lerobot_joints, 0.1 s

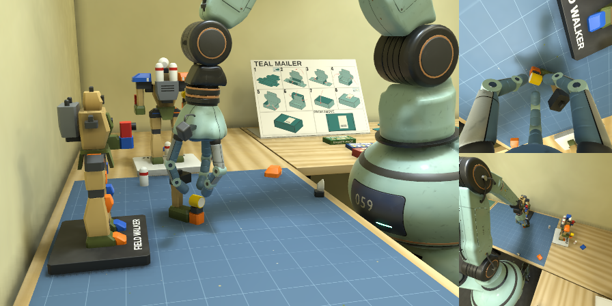R joints 8 22 118 1 27 62, 412 -69 852, 7 -3 -100, 32 -95 5, 30, tips 0 -23 146, 20 11 146, -20 12 146. Torso joints 236. Base. Camera 719 646 1099, -45 -86 -23, -89 46 0
{"j1.pos": 8.4, "j2.pos": 21.6, "j3.pos": 118.4, "j4.pos": 0.7, "j5.pos": 26.6, "j6.pos": 62.2, "grip.pos": 21, "thumb_x.pos": 0.0, "thumb_y.pos": -22.6, "thumb_z.pos": 146.3, "index_x.pos": 19.5, "index_y.pos": 11.5, "index_z.pos": 146.1, "middle_x.pos": -20.0, "middle_y.pos": 11.6, "middle_z.pos": 146.3, "t1.pos": 235.8, "forward.pos": 0.0, "left.pos": 0.0, "turn_left.pos": 0.0}

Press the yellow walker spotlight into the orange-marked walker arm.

{"j1.pos": 8.4, "j2.pos": 21.6, "j3.pos": 118.3, "j4.pos": 0.7, "j5.pos": 26.7, "j6.pos": 62.2, "grip.pos": 20, "thumb_x.pos": 0.0, "thumb_y.pos": -21.1, "thumb_z.pos": 146.3, "index_x.pos": 18.6, "index_y.pos": 10.4, "index_z.pos": 146.1, "middle_x.pos": -17.9, "middle_y.pos": 10.6, "middle_z.pos": 146.3, "t1.pos": 235.8, "forward.pos": -0.1, "left.pos": 0.1, "turn_left.pos": 0.0}
